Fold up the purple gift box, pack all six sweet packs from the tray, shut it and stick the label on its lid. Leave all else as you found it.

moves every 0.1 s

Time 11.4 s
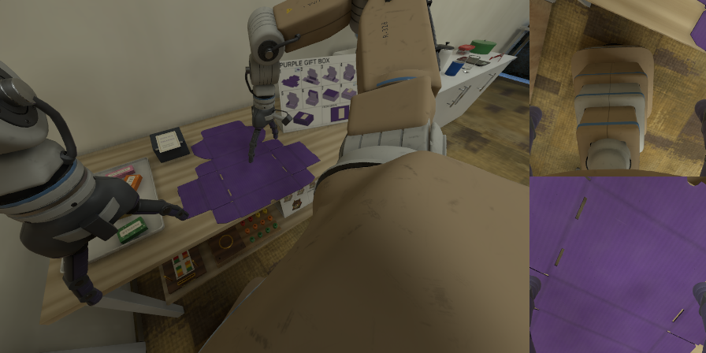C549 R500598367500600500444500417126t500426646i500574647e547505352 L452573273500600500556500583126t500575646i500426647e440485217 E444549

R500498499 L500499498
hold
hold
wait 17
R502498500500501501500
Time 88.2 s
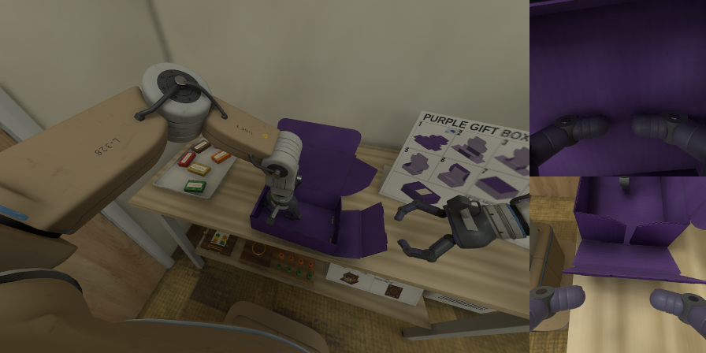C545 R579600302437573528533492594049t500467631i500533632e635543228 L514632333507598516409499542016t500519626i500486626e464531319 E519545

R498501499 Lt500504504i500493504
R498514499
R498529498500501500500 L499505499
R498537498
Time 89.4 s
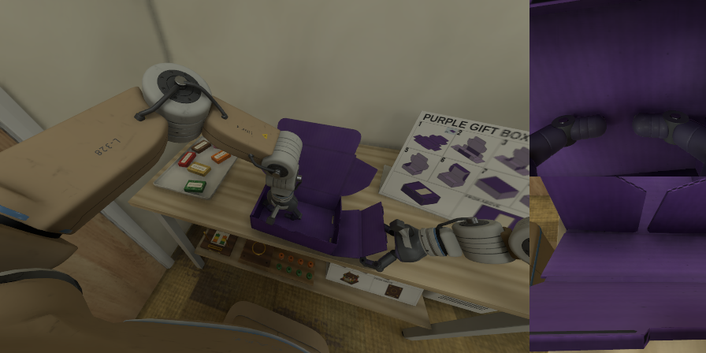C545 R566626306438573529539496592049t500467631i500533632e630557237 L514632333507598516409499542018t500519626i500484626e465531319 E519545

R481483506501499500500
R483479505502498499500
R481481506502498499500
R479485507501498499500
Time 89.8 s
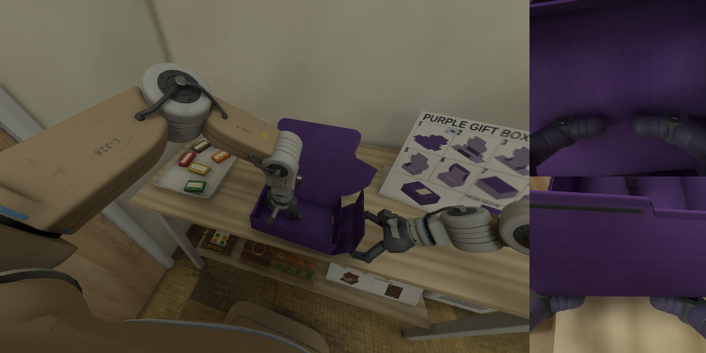C545 R558620309438573530538494592049t500467631i500533632e628556241 L514632333507598516409499542018t500519626i500484626e465531319 E519545

R479488508502497499500
R485491506510498496500t500502500i500496499
R492493502520499494500t500504499i500493498
R497493498526499492500t500506499i500491497
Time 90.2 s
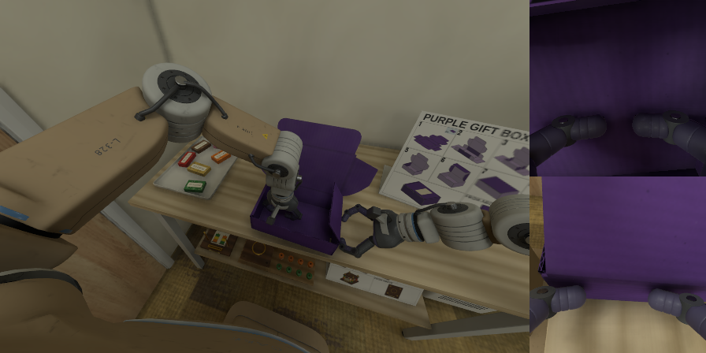C545 R553616311441571538534479592045t500468631i500530631e628556242 L514632333507598516409499542018t500519626i500484626e465531319 E519545

R498493498527499492500t500505499i500493497
R497494499523492492500t500501500i500497499e506506484
R495494501518484491500t500497501i500504502
R494494502516478489500t500494502i500509504
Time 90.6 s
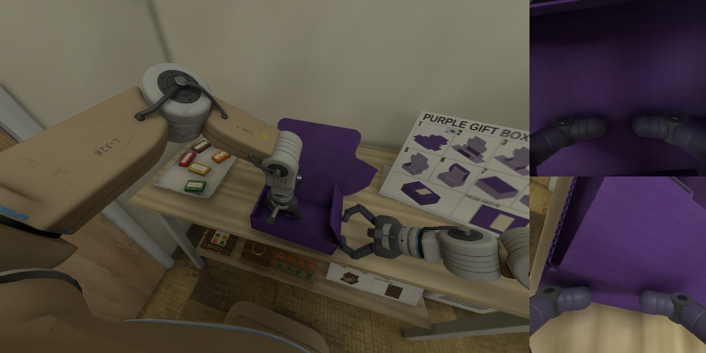C545 R552614312444563554523449583035t500472630i500524628e630559236 L514632333507598516409499542018t500519626i500484626e465531319 E519545

R493495501514477489500t500496500i500508502
R492498501508476486500t500497500i500508502
R490500502502475482500i500506502
R490502502499475480500i500505501
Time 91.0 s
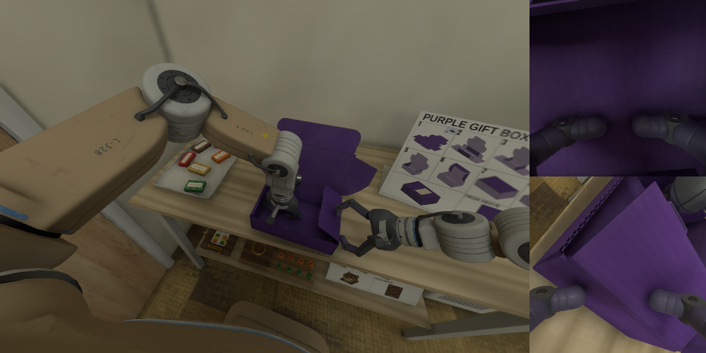C545 R549613312439568542480436574049t500467631i500533630e628555243 L514632333507598516409499542018t500519626i500484626e464531319 E519545

R490503501497476479500
R491505501496479478500i500502501e471471541
R493505501496482477500i500500501
R494506501496484477500t500501500i500499501
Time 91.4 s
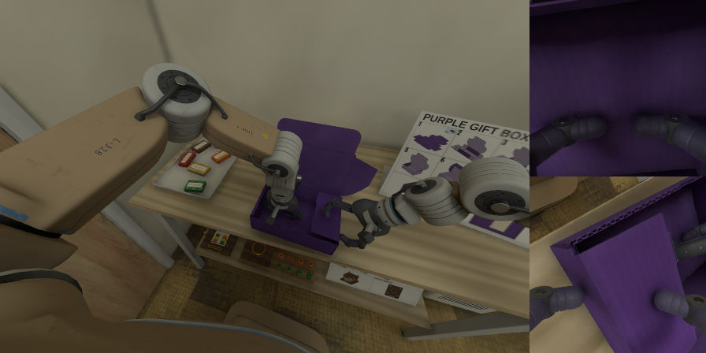C545 R546615312453585522440450563053t500466631i500536631e617544259 L514632333507598516409499542018t500519626i500484626e465531319 E519545

R494507500497485477500t500501500i500497500
R496506500501486478500i500496500
R498506500505487479500t500501499i500496500
R499506500508487480500i500496500
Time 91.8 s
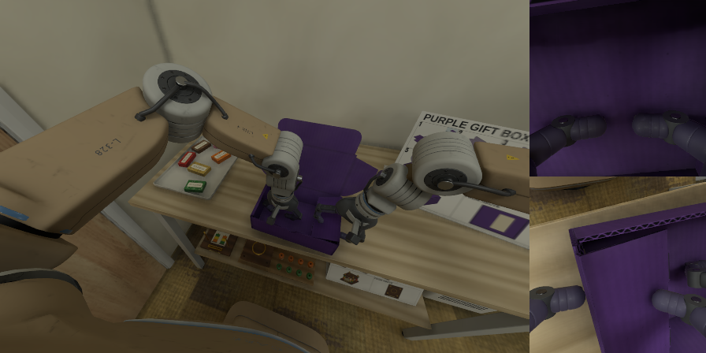C545 R546618313476596516417471548050t500467630i500534631e603536270 L514632333507598516409499542018t500519626i500484626e465531319 E519545

R499507500509487480500t500504499i500498500
R501509499504492482500t500502501i500493499
R503512498499497484500t500502501
R504513498497500488500t500504499i500491498
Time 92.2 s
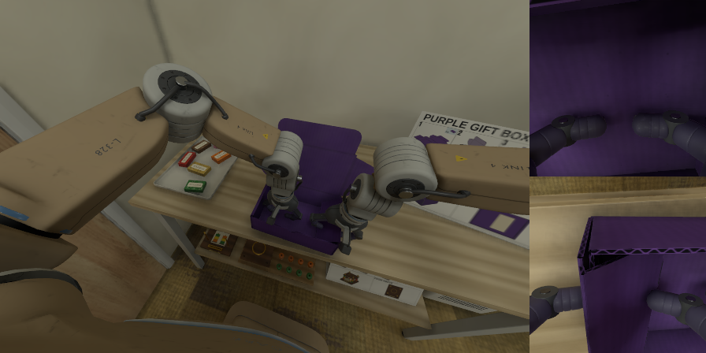C545 R547622313498598520407491535043t500470631i500529630e591534275 L514632333507598516409499542018t500519626i500484626e465531319 E519545

R505512497498500491500
R505507497500500496500t500504498i500495499
R503502498501500501500t500503500i500496500
Rt500502500
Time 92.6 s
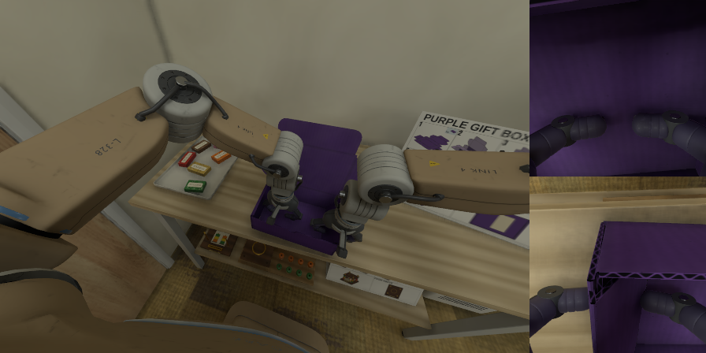C545 R549626312504598519406497535034t500474629i500525629e588535276 L514632333507598516409499542018t500519626i500484626e465531319 E519545

hold
R500499499t500501500i500496499 L499499499500500500500
Ri500496499
R500499499
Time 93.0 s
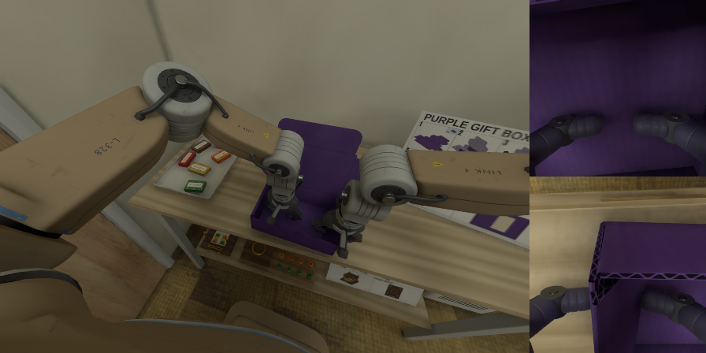C545 R549626312504598519406497535032t500476629i500524629e589535276 L514631333507598516409499542022t500520628i500482628e465531318 E519545

Rt500502500i500495500 L499501499
hold
hold
R504499498501499503500i500495499 L498506499
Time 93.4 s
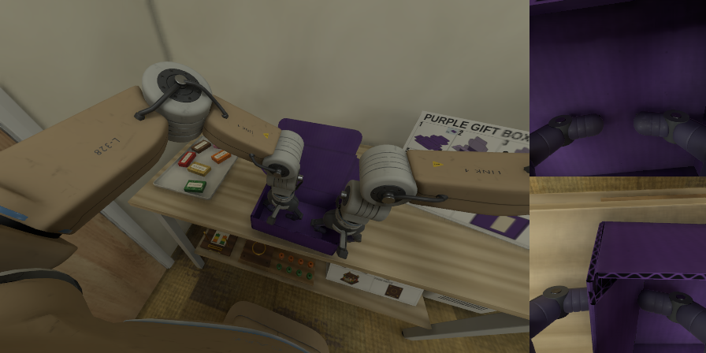C545 R549625312504598520406497535029t500477629i500523630e589535276 L514631333507598516409499542022t500520628i500482628e465531318 E519545

R506500498502498505500 L498511499500500499500
R506501498501499505500 L498511499
R505502498
R504502499t500501500i500492497
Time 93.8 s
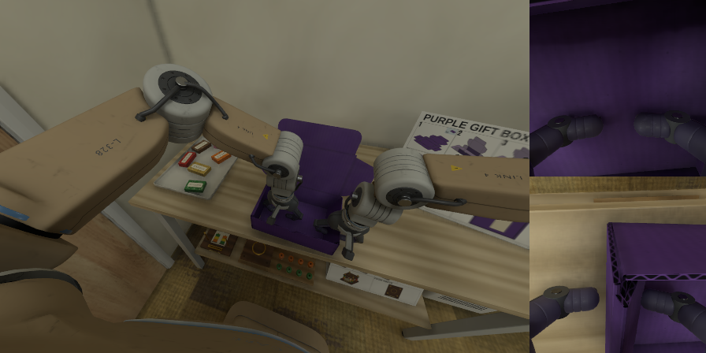C545 R550626312498598521406491533031t500478629i500525631e594536274 L515632333507598517409499542022t500520627i500481627e465532319 E519545

R503502499t500502499i500491496 L497510499
R503501499i500490496
Rt500502499i500490496
Ri500489496
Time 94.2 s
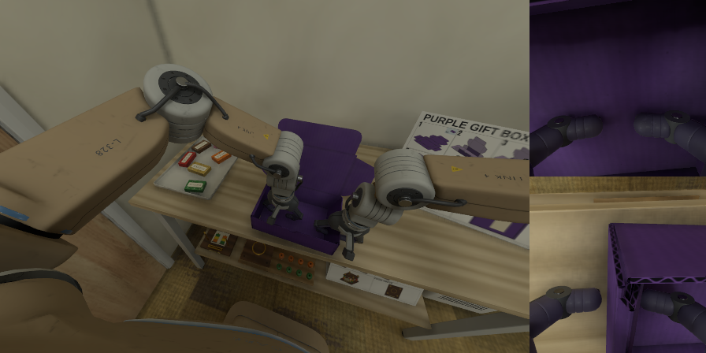C545 R550627312498598521406491533028t500480628i500524630e595537274 L515632333507598517409499542022t500520627i500481627e465532319 E519545

Rt500502499
Rt500503499i500486495
Rt500503499i500486494 L497510499499500499500
Rt500503499i500485494
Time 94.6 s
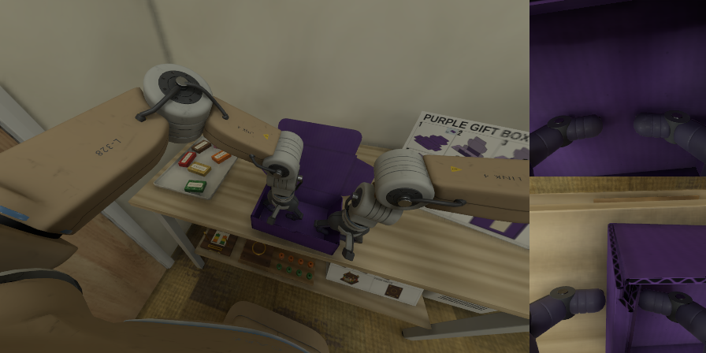C545 R550627312498598521406491533023t500483627i500523630e595537274 L515632333507598517409499542022t500520627i500481627e465532319 E519545

Rt500503499i500484493
Rt500503499i500484493
Rt500504499i500483492
Rt500504499i500482492
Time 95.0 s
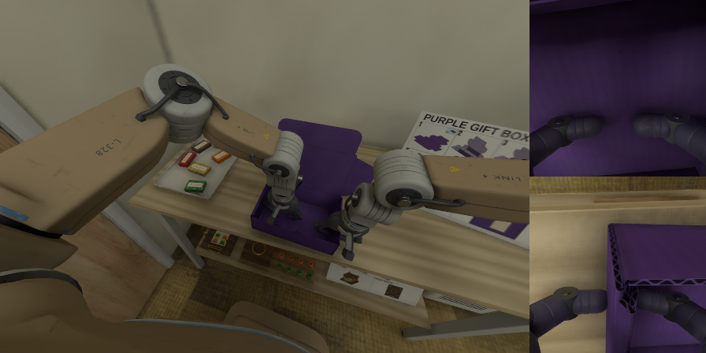C545 R550627312498598521406491533018t500485626i500520630e594537274 L515632333507598517409499542022t500520627i500481627e466532319 E519545

Rt500505499i500481491
Rt500505498i500481490
Rt500506498i500480489
R502499499t500507497i500479488
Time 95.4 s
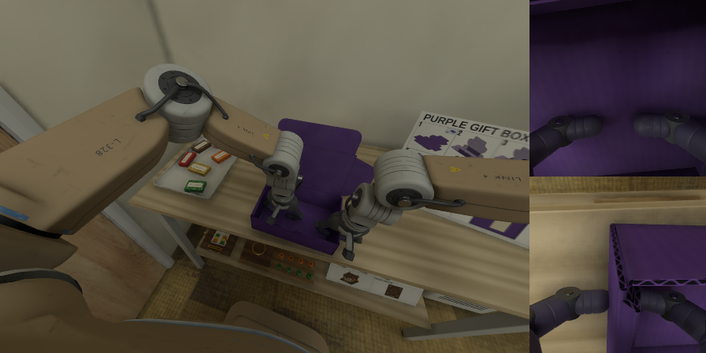C545 R551627312498598521406491533015t500487626i500518631e594537274 L515632333507598517409499542022t500520627i500481627e465532319 E519545

Rt500507497i500478487
Rt500508497i500478487
Rt500509497i500477486
Rt500509496i500477485
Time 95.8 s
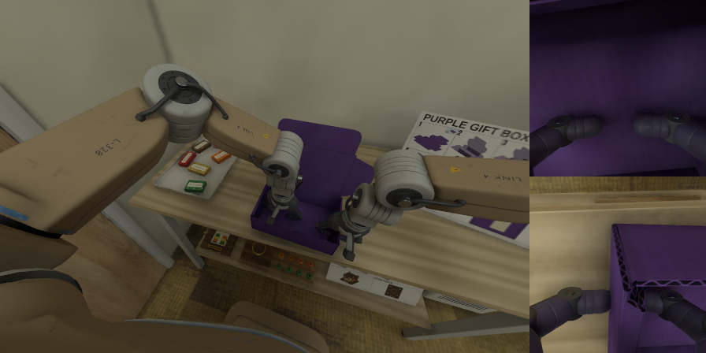C545 R551627312498598521406491533012t500488626i500517631e594537274 L514632333507598517409499542022t500520627i500481627e465532319 E519545

Rt500510496i500476484
Ri500475483
Rt500508497i500477485 L498504499
Rt500506498i500480487 L498490499
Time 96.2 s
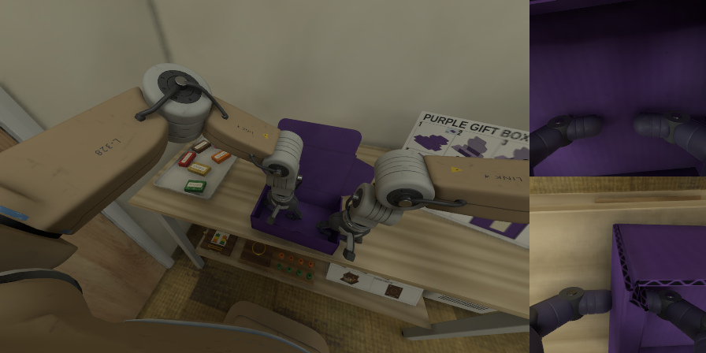C545 R551627311498598521406491533010t500489627i500516632e594537274 L514631333507598516409499542023t500520628i500481628e465531319 E519545

Rt500505499i500482489 L498473499t500499502i500504502
Rt500504499i500484490 L498455499t500496499i500509498
Ri500485491 L497448499t500494498i500513496e490464495
Rt500503499i500486492 L496446500t500496498i500510496
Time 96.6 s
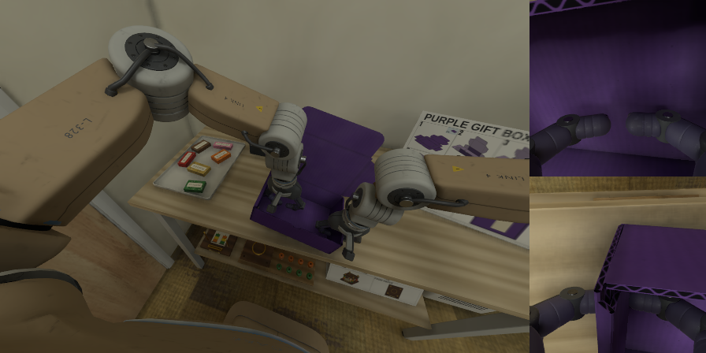C545 R550626311498598521406491533009t500489628i500515631e594536273 L515617332508598516410501543011t500514628i500487628e462521317 E519545

Rt500502499i500487493 L505454500499500497500t500498500i500507498
L524473499497500490500t500500501i500505499
Ri500487494 L540488498495501483500t500501501i500505500
Rt500501499i500489495 L549495495494502479500t500499500i500505500
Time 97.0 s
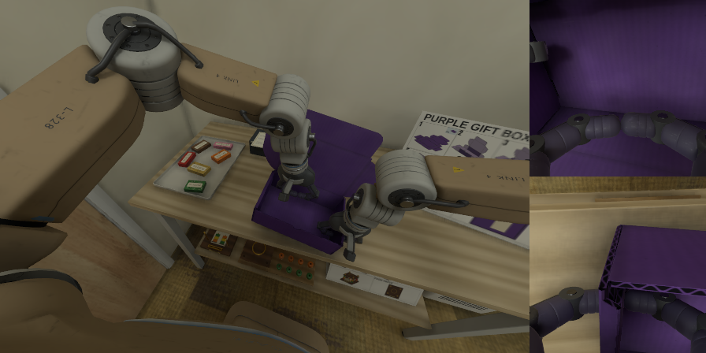C545 R551627311498598521406491534006t500489628i500511629e595537273 L527605331524596512411517543000t500510627i500495626e460517317 E519545

Rt500505498 L551497494495502479500t500496499i500505499
Ri500492497 L552497493495502479500t500499503i500499504
L551497493495502479500t500497503i500500504e505523504
L551498494495502478500t500497502i500500503
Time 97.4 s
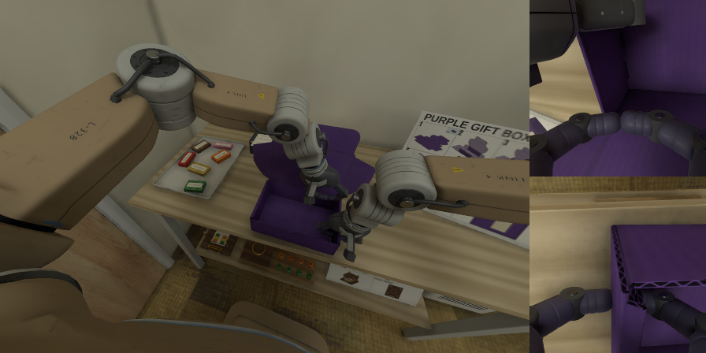C545 R551627311498598521406491533005t500489628i500511630e595537273 L550605329551586503421545543000t500509631i500495630e461525319 E519545

L544500494496501481500t500495500
L528505495t500498498i500504498
Rt500506498i500491496 L514509495499500496500t500498498
L506510496t500498498
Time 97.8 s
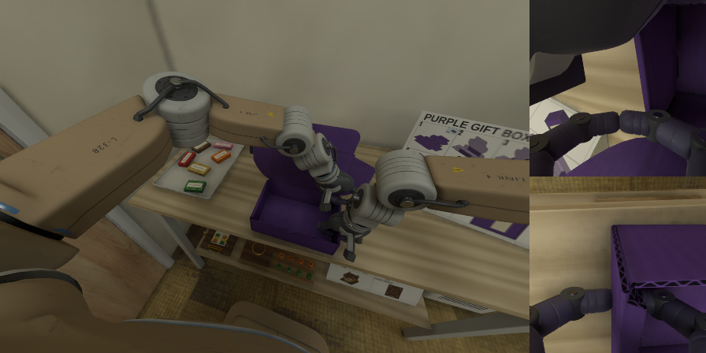C545 R551627311498598521406491533005t500490628i500511630e595537273 L561608327561579500428555542000t500508631i500495630e465534319 E519545

R499500499 L502510498
R499502499 L500513499
R499504499 L498514500
R499506499500500500500 L496517500t500498499i500507497
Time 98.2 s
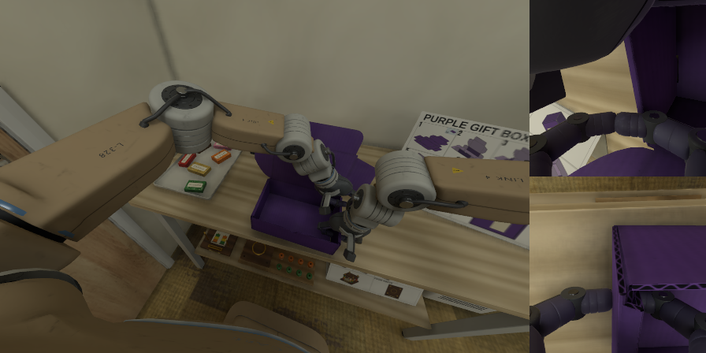C545 R551627311498598521406491533004t500490628i500511630e595537274 L561611327562579501428556542000t500504628i500493630e466537319 E519545

R499507499 L495520500t500498498i500511494
R499508500 L496522499
R499507500 L496522499
Li500512496
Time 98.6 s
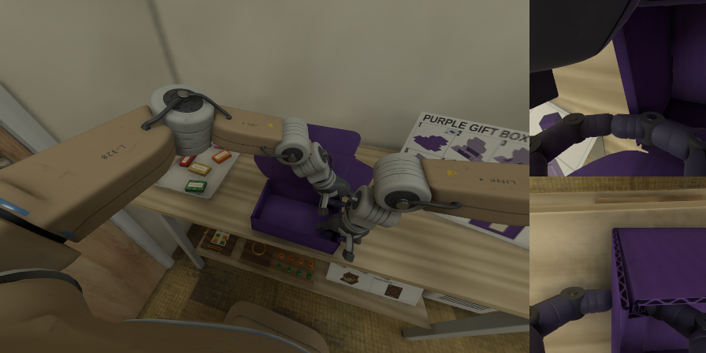C545 R551629312499598521406491533005t500489628i500511629e595538275 L561612329562579501428556542000t500502625i500490628e466538320 E519545

R500504499i500492497 L498515498t500501501
R500501499 L500503497
R500500499i500492498 L501497497t500502501
Rt500506497 L501497497i500511497
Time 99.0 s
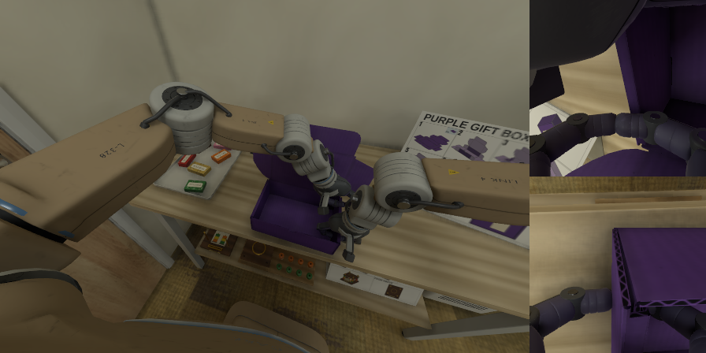C545 R551628311498598521406491533005t500489628i500511630e595538274 L560611327561580500428555542000t500506627i500494628e466537319 E519545

hold
Lt500502501i500503500
Lt500503502i500500501
Rt500510493i500487494 L491498499t500505502i500497501e494496504
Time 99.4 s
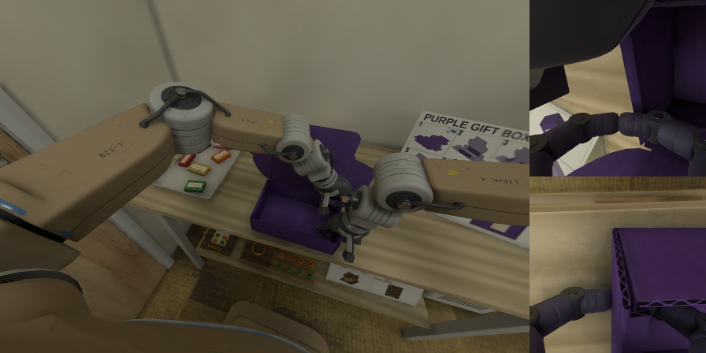C545 R551628311498598521406491533005t500489628i500511630e595538274 L560611327561579500428556542000t500508628i500495630e465537319 E519545

Rt500514490i500480489 L474493502t500514504i500487503
Rt500515489i500479487 L460487505500499499500t500523504i500474503
Ri500479488 L455484506t500524502i500472502
R498500500 L454485506500499500500i500480500
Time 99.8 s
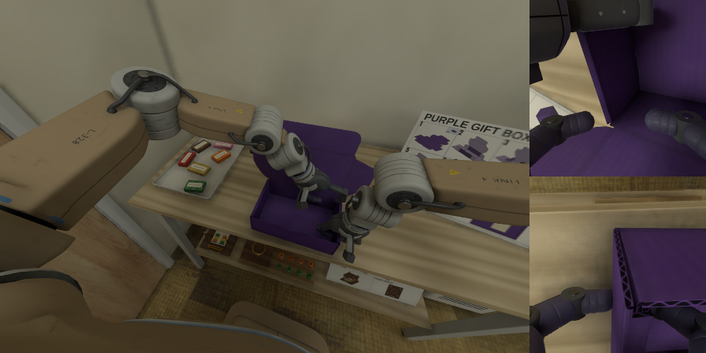C545 R551628311498598521406491533004t500490628i500511630e595538273 L547607329562579501428556541039t500529632i500474633e451533324 E519545

R497500502 L455485506t500506500i500491500e457488506
R492500506 L451488506500499504500t500501500e460484502
R485501513500501500500 L443491509501498509500t500499500e465479498
R483501515 L436494511501497514500i500501500
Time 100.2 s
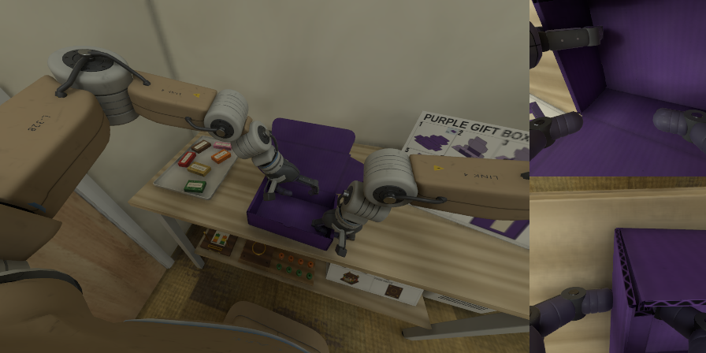C545 R547629315499598520406492534004t500490628i500511630e591538275 L523603333556583504423550540054t500535632i500465633e434527325 E519545

R487500512501501500500 L433494513502497517500t500499500
R493501506 L433496513502497518500
L434496512502497517500t500499500e477480490
L434495512502497517500t500499500i500501500
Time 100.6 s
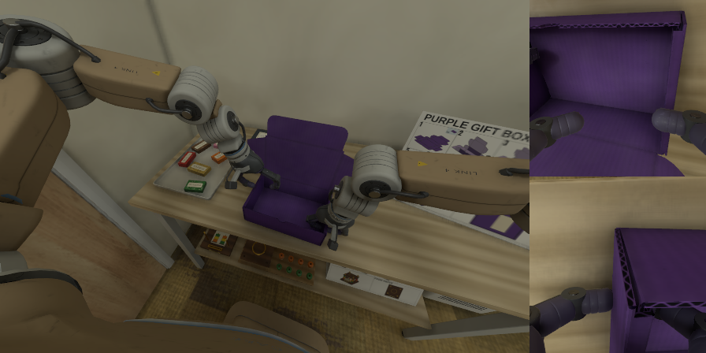C545 R544628318499598521406492534004t500490628i500511630e586538277 L495602338535593509412530537052t500534632i500466633e421518321 E519545

L434495513502497518500
L444496511502498515500
L470497505501499509500
L491498500
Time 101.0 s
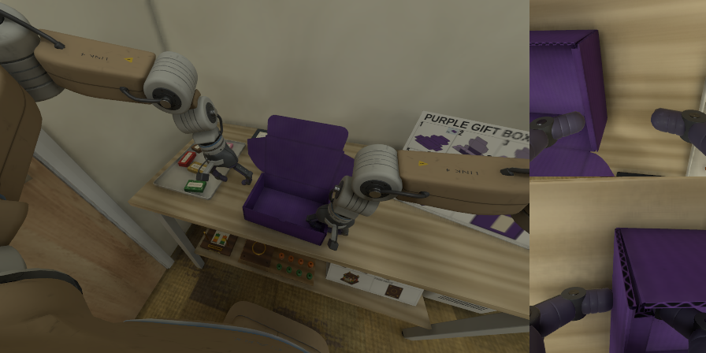C545 R545628318499598521406492534004t500490628i500511630e587538277 L477601342520597512408515535051t500534632i500467633e414514318 E519545

L500498499
hold
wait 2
Rt500515488i500479489 L500498498
L499498498
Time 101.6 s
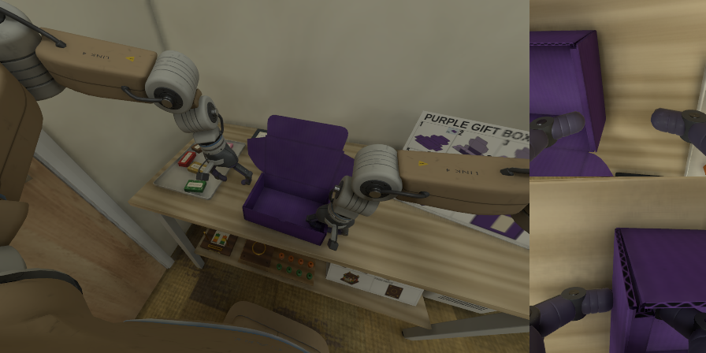C545 R544628318499598521406491534004t500490628i500511630e587538277 L477600342519597512408514535051t500534632i500467633e415513318 E519545

hold
hold
L501499499
hold
B500504492
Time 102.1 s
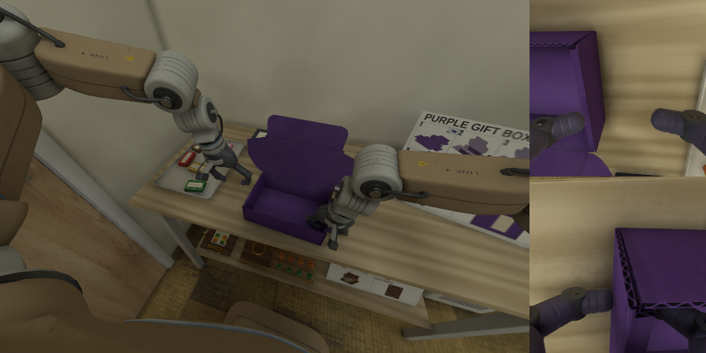C545 R544628318499598521406491534004t500490628i500511630e587538277 L476600342519597512407514535051t500534632i500467633e414513318 E519545

B501512478
B502522462
B503530448
B504535437
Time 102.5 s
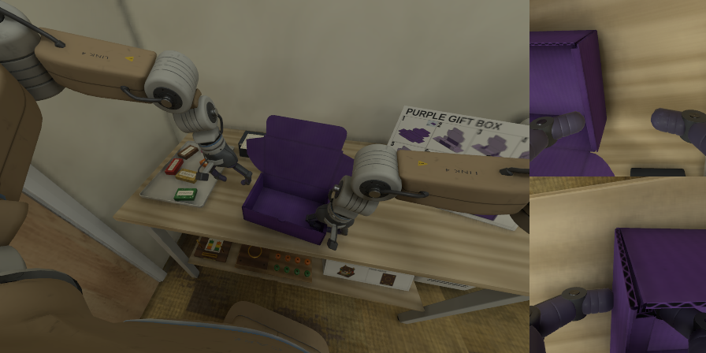C545 R544628318499598521406491534004t500490628i500511630e587539278 L476601342519597512407514535051t500534632i500467633e414513316 E519545

B504538432
B505541428
B504538432
B504533440
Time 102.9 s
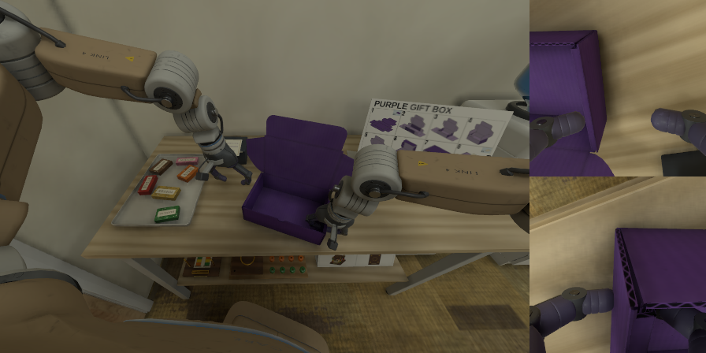C545 R544628318499598521406491534004t500491628i500511630e588539278 L477601342519597511407514535051t500534632i500467633e415513315 E519545

B503527451
B502519466
B500510483
hold
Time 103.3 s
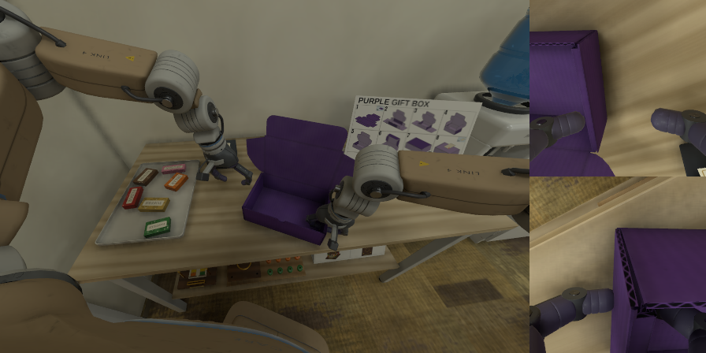C545 R545628318499598522406491534004t500491628i500511631e588538276 L477601342519597511408514535051t500534632i500467633e415513317 E519545

hold
hold
hold
hold
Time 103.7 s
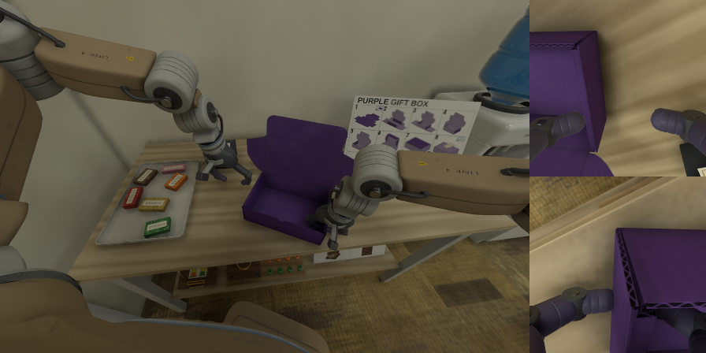C545 R544628318499598521406491534004t500491628i500511631e587538277 L476600342519597512407514535051t500534632i500467633e415513318 E519545

Rt500515487i500480490
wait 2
R500499499 Lt500500501
Lt500507507i500492507
Lt500520513i500478513
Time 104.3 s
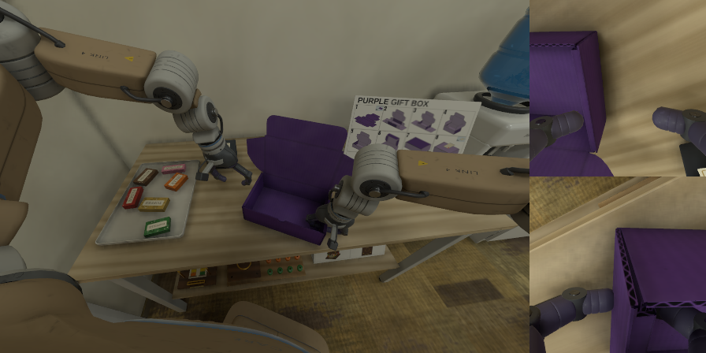C545 R544628318499598521407491534004t500491628i500511631e587538277 L476601342519597512407514535059t500538636i500462637e414513318 E519545

Lt500533513i500466513
R501499498 Lt500531507i500469507
Li500482502
Lt500509499i500492500
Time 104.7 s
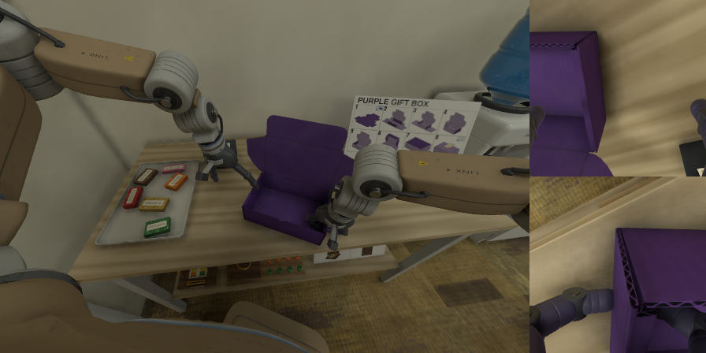C545 R544628318499598521406491534004t500491628i500511631e587538276 L476600342519597512407514535126t500572647i500427647e414513318 E519545

hold
hold
Rt500510492i500487494 L491502498500491501500t500491501i500510500
Rt500502499i500497500 L481505498500482502500t500487500i500512500
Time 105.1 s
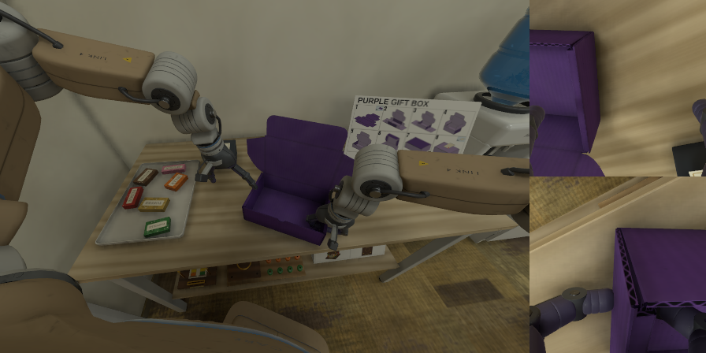C545 R544628317499598521407491534004t500491628i500511631e587538276 L474601342517598513405513527121t500569647i500431648e414514318 E519545

Rt500498500i500501500 L477507498500478502500t500488500i500511500
Rt500496500i500504500 L476507498501477503500t500492499i500510499
Rt500492500i500508500 L472506497501474504500t500494499i500510499
R501496499t500488501i500511499 L466504497500470504500t500495500i500510500
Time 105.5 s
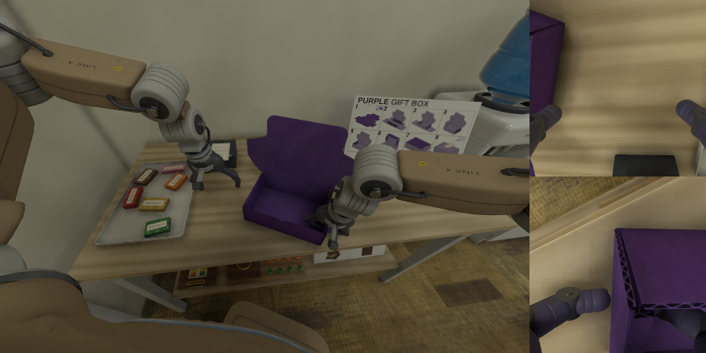C545 R544628317499598521407491534015t500484629i500516631e587538276 L462605342508598518401509492096t500557646i500445647e410515317 E519545

R500482499t500492501i500508499 L464503497500469503500t500495500i500510500e490500496
R500466499t500496501i500503500 L463503498501469504500t500493500i500505500
R500459499 L463503498501468504500t500492500i500505500
R501461499e499467495 L464503498500469504500t500501500i500505500
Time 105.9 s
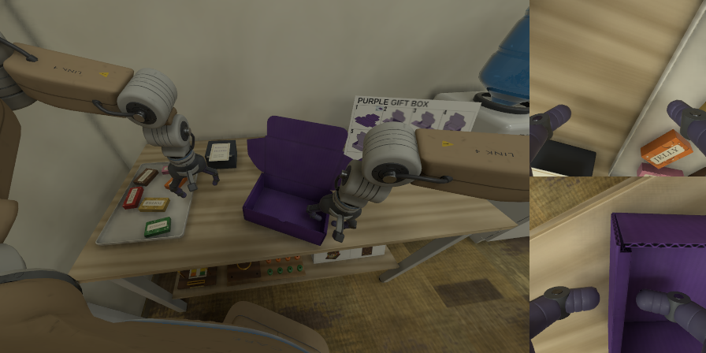C545 R544615318499598522407491534027t500478630i500522631e588532276 L446607341494598519414505449081t500550646i500452647e405516315 E519545

R500461499e496464494 L463503498500468504500t500492501i500519499
R502461499501498500500t500495500i500505500e498464491 L463503498500468504500t500498500i500501500
R510465503507489500500t500488502i500512501e515472486 L464504498501469504500t500498500i500498500
R521469508513479500500i500511501e533480480 L463504498500468504500t500501499i500491500e496498497
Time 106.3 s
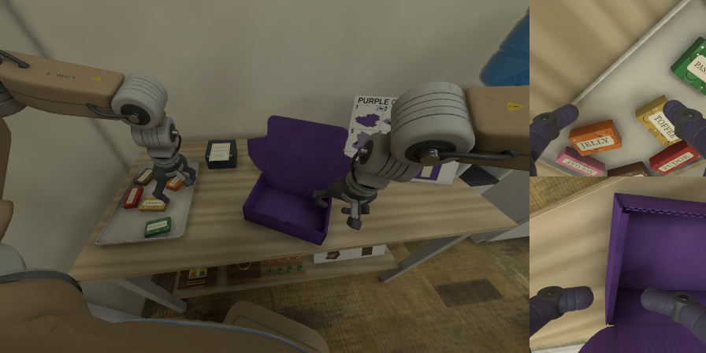C545 R547600319496596528403489524041t500471631i500528631e590517271 L430609341482597514445501416074t500548646i500457647e400518313 E519545

R526471510516474501500 L465503498500469504500e497497497
R527472510517473501500 L464502499501469504500t500499500e495502497
R526473510517473501500 L463503499501469504500
R526471511517473500500 L464503499500470504500
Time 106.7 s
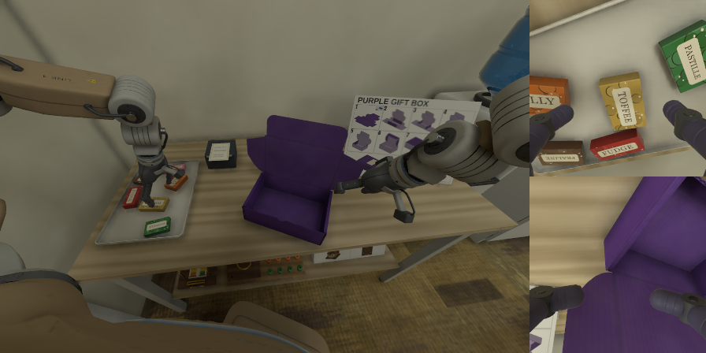C545 R557588324481587546402488482050t500466632i500533632e608514259 L414610341473596503488500401077t500547646i500454646e396518311 E519545

R526472511517473500500 L478502498500482503500
R526473511517473501500 L493500498
R528473511517473501500 L500498498501499501500
R526474510516475501500
